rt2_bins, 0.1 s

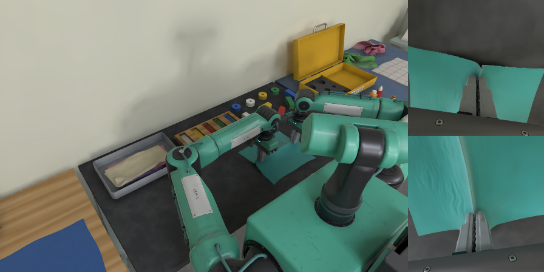R 469 -446 886, 1 0 -100, 100 -4 1, 2. L 474 -253 885, 0 -1 -100, 100 -3 0, 2. Base. Camera -89 434 1748, 61 -44 -65, -59 -81 0

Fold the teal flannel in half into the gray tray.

0 128 128 135 128 128 128 255 128 128 136 128 128 128 254 128 128 128
